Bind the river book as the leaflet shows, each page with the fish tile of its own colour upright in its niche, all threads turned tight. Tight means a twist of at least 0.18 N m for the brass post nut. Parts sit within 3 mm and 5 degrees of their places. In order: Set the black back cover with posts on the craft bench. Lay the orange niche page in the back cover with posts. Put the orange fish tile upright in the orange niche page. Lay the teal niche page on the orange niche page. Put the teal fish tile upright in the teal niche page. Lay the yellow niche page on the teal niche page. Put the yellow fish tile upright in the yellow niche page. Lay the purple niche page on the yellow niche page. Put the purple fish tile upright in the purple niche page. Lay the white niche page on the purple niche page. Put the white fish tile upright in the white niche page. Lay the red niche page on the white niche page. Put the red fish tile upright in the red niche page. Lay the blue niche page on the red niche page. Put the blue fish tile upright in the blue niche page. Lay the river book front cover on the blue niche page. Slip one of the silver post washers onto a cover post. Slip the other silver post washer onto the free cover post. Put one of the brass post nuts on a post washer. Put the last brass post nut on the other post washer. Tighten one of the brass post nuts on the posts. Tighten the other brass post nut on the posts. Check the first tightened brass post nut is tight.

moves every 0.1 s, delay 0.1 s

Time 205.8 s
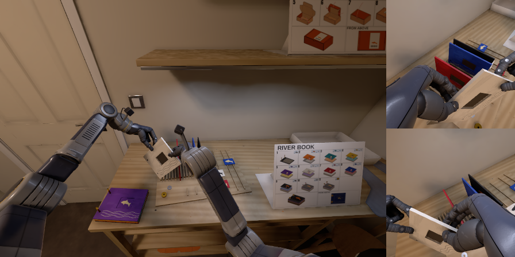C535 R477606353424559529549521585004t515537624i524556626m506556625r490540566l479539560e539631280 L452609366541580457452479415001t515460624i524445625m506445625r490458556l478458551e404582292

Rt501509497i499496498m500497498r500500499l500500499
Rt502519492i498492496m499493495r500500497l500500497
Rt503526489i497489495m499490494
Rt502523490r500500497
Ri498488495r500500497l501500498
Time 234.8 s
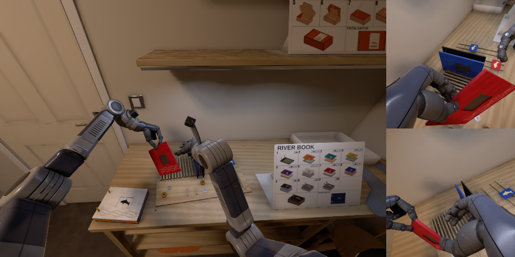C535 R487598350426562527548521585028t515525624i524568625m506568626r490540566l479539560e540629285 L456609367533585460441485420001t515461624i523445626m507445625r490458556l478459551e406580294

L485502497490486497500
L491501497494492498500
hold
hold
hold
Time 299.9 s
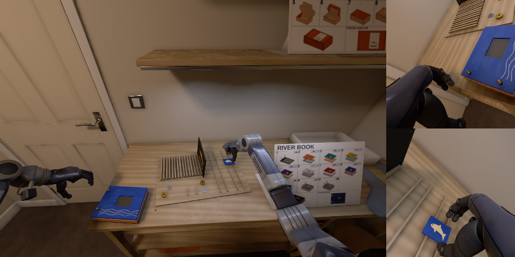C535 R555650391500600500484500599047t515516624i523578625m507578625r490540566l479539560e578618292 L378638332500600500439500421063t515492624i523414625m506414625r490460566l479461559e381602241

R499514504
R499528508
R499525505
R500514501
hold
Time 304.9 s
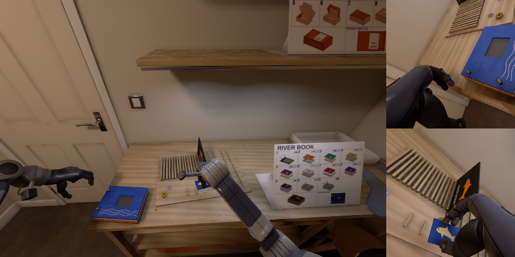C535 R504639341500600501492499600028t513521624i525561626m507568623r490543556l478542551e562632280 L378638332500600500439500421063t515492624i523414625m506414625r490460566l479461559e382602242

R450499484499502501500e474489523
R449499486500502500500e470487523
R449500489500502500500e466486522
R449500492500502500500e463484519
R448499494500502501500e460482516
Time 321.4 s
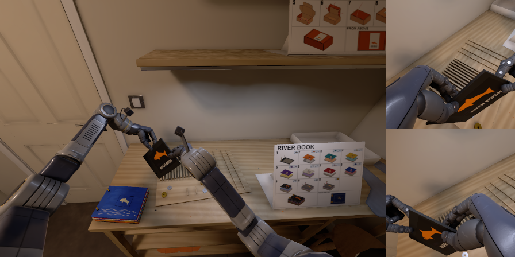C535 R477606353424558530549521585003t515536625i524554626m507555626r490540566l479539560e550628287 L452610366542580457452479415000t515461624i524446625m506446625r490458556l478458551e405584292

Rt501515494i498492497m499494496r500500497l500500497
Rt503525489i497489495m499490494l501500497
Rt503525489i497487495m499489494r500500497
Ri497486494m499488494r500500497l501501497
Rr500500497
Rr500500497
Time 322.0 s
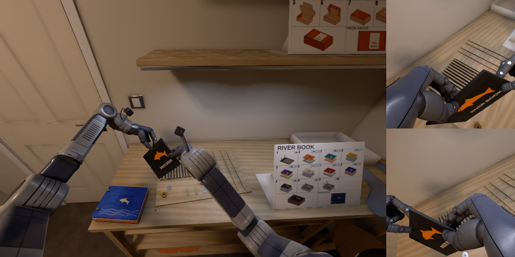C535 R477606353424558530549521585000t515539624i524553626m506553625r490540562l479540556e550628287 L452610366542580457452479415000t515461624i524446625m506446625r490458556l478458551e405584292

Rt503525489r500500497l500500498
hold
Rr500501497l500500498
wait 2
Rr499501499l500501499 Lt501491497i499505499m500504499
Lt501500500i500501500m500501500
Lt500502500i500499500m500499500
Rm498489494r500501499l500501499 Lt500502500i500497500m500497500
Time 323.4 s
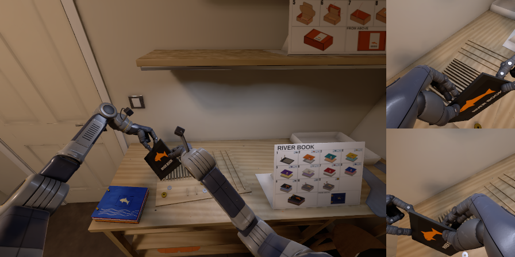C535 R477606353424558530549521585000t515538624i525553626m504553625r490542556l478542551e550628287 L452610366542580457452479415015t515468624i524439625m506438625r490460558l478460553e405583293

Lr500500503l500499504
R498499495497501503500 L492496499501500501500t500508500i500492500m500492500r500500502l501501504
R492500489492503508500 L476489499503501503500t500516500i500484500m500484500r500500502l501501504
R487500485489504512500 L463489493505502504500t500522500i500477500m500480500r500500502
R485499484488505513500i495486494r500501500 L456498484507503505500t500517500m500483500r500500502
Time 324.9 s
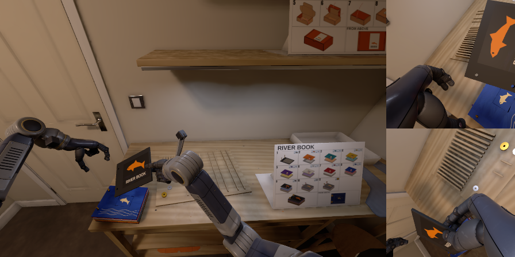C535 R457607335406525525534583544000t514538624i521553626m505553625r490543556l478542551e537630281 L392615345514598484444495418063t515492624i524414626m506414625r490460566l479461559e381589261

R487515486487504512500 L454508478508503507500
R487521486488505512500 L454509478508503507500
R487530486488505512500 L467517480507503506500
R489541487488505512500 L490531484505502505500
R491548489489504512500 L513540489503501503500e508528480
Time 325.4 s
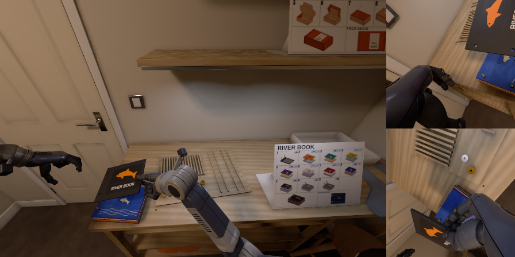C535 R448619328405510529516597519000t514538624i521553626m505553625r490543556l478542551e541637268 L369623334502600498440500420063t515492624i524414626m506414625r490460566l479461559e380595248

R491551490490504511500 L528541494
R494539492492503508500 L526530497
R499518496496502504500 L514513499501500500500
L504502499
R500500499
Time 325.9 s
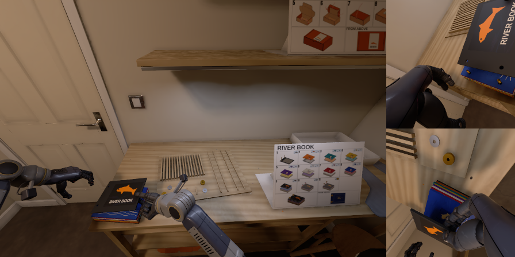C535 R445638325406501534503600505000t514538624i521553626m505553625r490543556l478542551e545640259 L378638332500600500439500421063t515492624i524414626m506414625r490460566l479461559e384605243

hold
hold
R502498499
hold
R501499499t502526488i499486494
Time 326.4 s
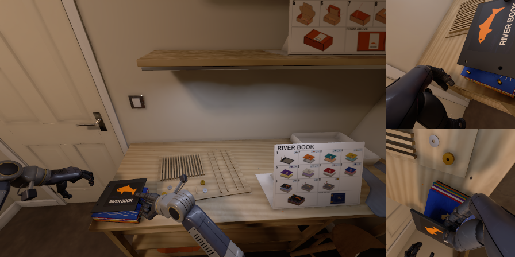C535 R445637324406501534503600505000t514538624i521553626m505553625r490543556l478542551e545640259 L378638332500600500439500421063t515492624i524414626m506414625r490460566l479461559e384605243

hold
hold
hold
R495502500
R490505500
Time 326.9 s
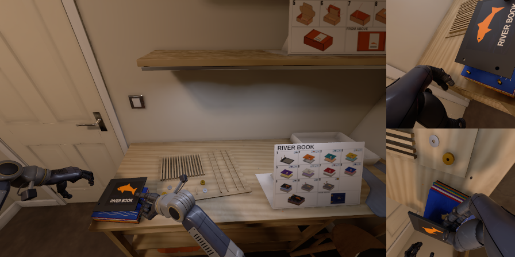C535 R444638325406501534503600505000t514538624i524552625m505553625r490543556l478542551e545639260 L378638332500600500439500421063t515492624i524414626m506414625r490460566l479461559e384605243

R491507499
R495508499
R498505499
L502498499
hold
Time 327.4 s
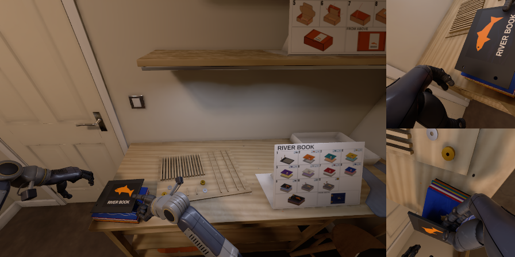C535 R440641325406501534503600505000t514538624i524552625m505553625r490543556l478542551e544639260 L378638332500600500439500421063t515492624i524414626m506414625r490460566l479461559e384605243

hold
R501497499499499501500
R500496499498498501500
R501498500
R501501500t504526488
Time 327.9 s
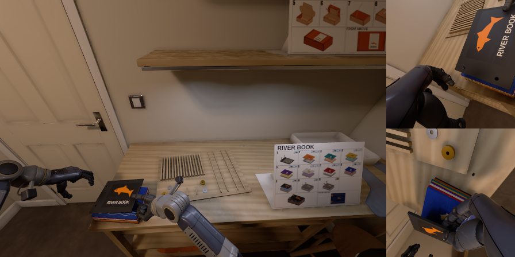C535 R440641324405501533503600503000t514538624i524552625m505553625r490543556l478542551e544639261 L378638332500600500439500421063t515492624i524414626m506414625r490460566l479461559e384605243

R501504499
R501506498
R501507499
R501506499
R501503499
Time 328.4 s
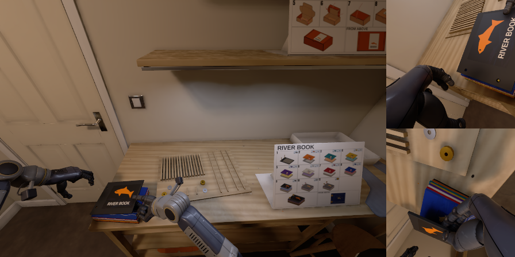C535 R440644325405501533503600503000t514538624i524552625m505553625r490543556l478542551e544639260 L378638332500600500439500421063t515492624i524414626m506414625r490460566l479461559e384605243

R501501499
hold
hold
R501495499
R501492499
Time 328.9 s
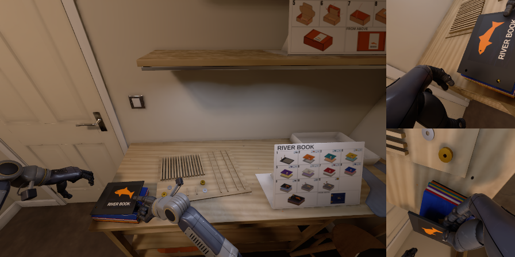C535 R440644324405501533503600503000t514538624i524552625m505553625r490543556l478542551e544639260 L378638332500600500439500421063t515492624i524414626m506414625r490460566l479461559e384605243

R501490499
R501491499
R501494499
hold
hold
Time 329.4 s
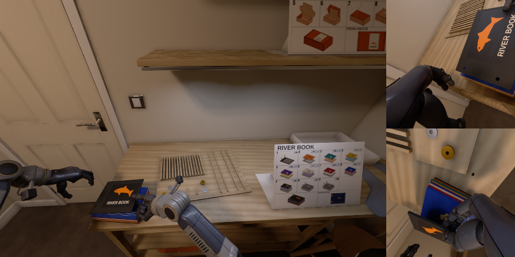C535 R440641324405502533503600503000t514538624i524552625m505553625r490543556l478542551e544639261 L378638332500600500439500421063t515492624i524414626m506414625r490460566l479461559e384605243

hold
R501501500t504526488i496486493
R501503500
R501506499
R501507499
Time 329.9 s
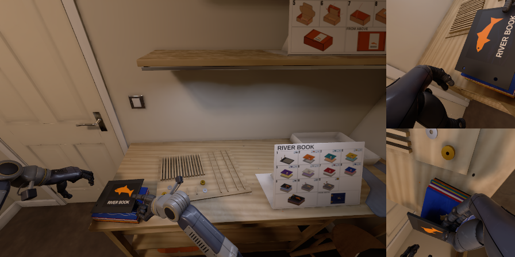C535 R440642325405501533503600503000t514537624i525551625m505553625r490543556l478542551e544639260 L378638332500600500439500421063t515492624i524414626m506414625r490460566l479461559e384605243

R501507499
R501506499
hold
hold
hold
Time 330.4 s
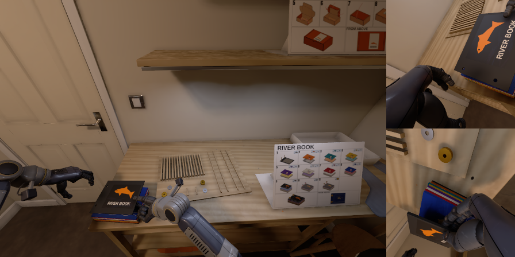C535 R440645325405501533502600503000t514538624i525551625m505553625r490543556l478542551e544639260 L378638332500600500439500421063t515492624i524414626m506414625r490460566l479461559e384605243

R501496499
R501492499
R501490499t505527488
R501491499
R501494499
hold
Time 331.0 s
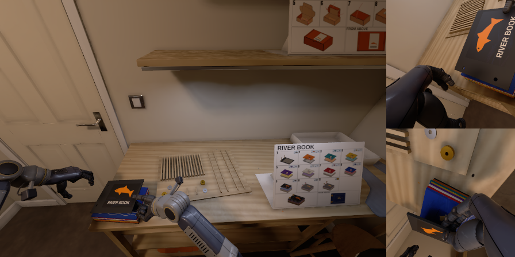C535 R440641325405501533503600503000t514537624i525551625m505553625r490543556l478542551e544639261 L378638332500600500439500421063t515492624i524414626m506414625r490460566l479461559e384605243

hold
R501499499499499501500
R501499499498499501500
R501499500498499500500
R501499500498498500500
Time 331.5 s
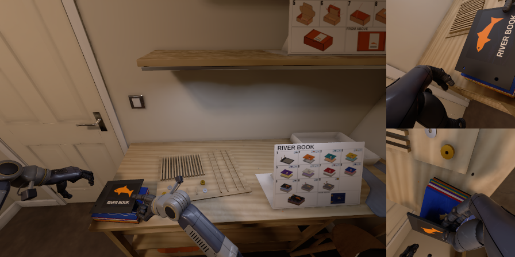C535 R440641324405502532502600501000t514537624i525551625m505553625r490543556l478542551e543639261 L378638332500600500439500421063t515492624i524414626m506414625r490460566l479461559e384605243

R501500500
R502502499
R502504499
R501506499 L501499499
R501506499
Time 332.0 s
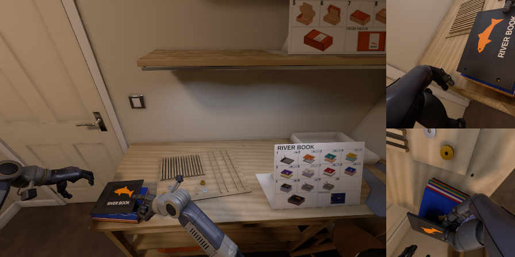C535 R440643325405503530503600499000t514537624i525551625m505553625r490543556l478542551e544639261 L378638332500600500439500421063t515492624i524414626m506414625r490460566l479461559e384605243

R501506499
hold
Rt506527488m500490495
hold
hold
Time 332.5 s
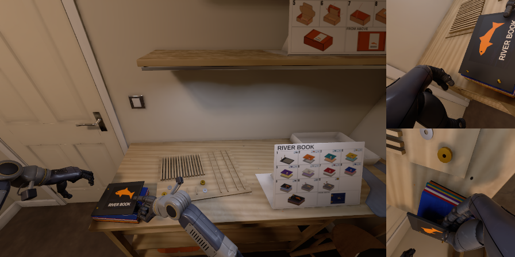C535 R440645325405502530502600499000t515537624i525551625m506553625r490543556l478542551e544639261 L378638332500600500439500421063t515492624i524414626m506414625r490460566l479461559e384605243

L513500498500493502500
L525502497500486503500
L529502496501483503500
L529501496501483503500e510515485
L529502496501483503500e510513488
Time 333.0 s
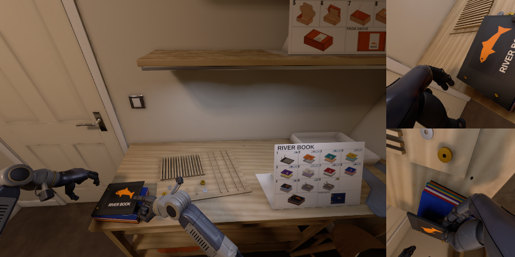C535 R440645325405502530502600500000t515537624i525551625m506553625r490543556l478542551e544639261 L388639331496600501457499410063t515492624i524414626m506414625r490460566l479461559e388612236

L529503496501483503500e511514491
L529505497501483502500
R501499499 L528507497501483502500
L524511497501485503500
R501499499500500499500t505521491i496490495m500493496 L519514497501489502500
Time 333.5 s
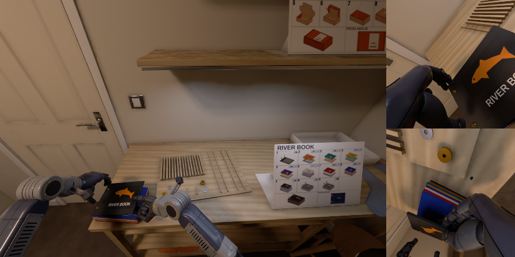C535 R440645325405502530502600499000t515537624i525551625m506553625r490543556l478542551e544639261 L403642330491600500487499401063t515492624i524414626m506414625r490460566l479461559e396621233

R500499499499500494500t502507498i498497499m500497499 L512509498501494501500
R500499499499500488500t500499500i500501500m500501500e491495517 L504504499
R501500499500500485500t500498500i501502500m500502500 L501506499
R501500499500500484500t500497500i501502500m500504500 L501510499
R501499499499500484500t500496500i501503500m500505500 L501506499
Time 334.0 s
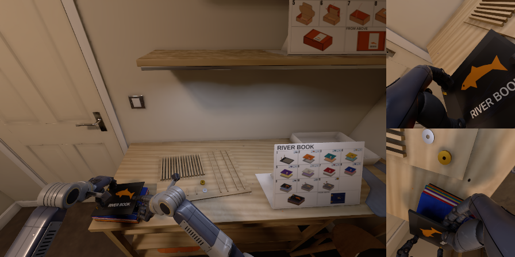C535 R440646324407520530521598499004t515535624i525554625m506555625r490543556l478542551e539636268 L406648330489599501495500400063t515492624i524414626m506414625r490460566l479461559e400624231

R502499499499500485500t500495500i500508500m500507500r500499502l501498502
R507504500499500488500t500497500i499509499r500498506l500499503 L501502499i499500500
R513509499500501490500r500499505l501498506
R514511498i498504499r500499503l500499504
R512509498500500499500i498499500r500500502 L501496499
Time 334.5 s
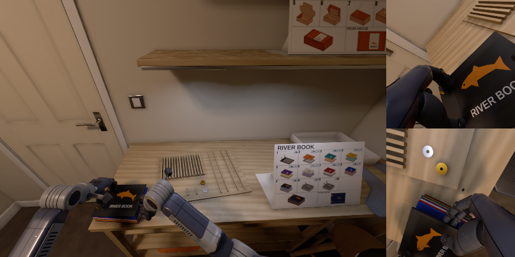C535 R444649324414542530543590498018t515531624i525565625m506563625r490541561l479540555e536634272 L406649330490599501495500400064t515492624i523414625m506414625r490460566l479461559e401625231

R516505498i499497500r500500502l500500502 L501485499
R521497498r500500502 L501475499
R521481499500500504500r500500502 L501481499
R517470499500500507500r500500502l500500502
R510478498r500500502
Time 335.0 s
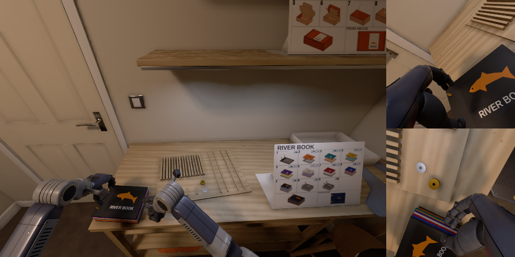C535 R453646324413539530540592497017t515531624i524562625m506563625r490541564l478540558e540637268 L406642330489599501495500400064t515492624i523414625m506414625r490460566l479461559e397622233

R504492499
Rr500499501l501500500
hold
hold
hold
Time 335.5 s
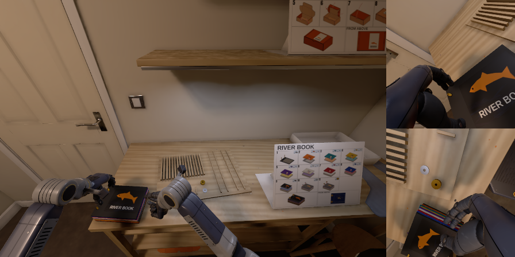C535 R454642324412537530538593497017t515531624i524562625m506563625r490540566l479540559e540637268 L406642330489599501495500400064t515492624i523414625m506414625r490460566l479461559e397622233

R501490499 L501489499e492492504
R501482499 L501481499
R501486499 L501486499
hold
hold
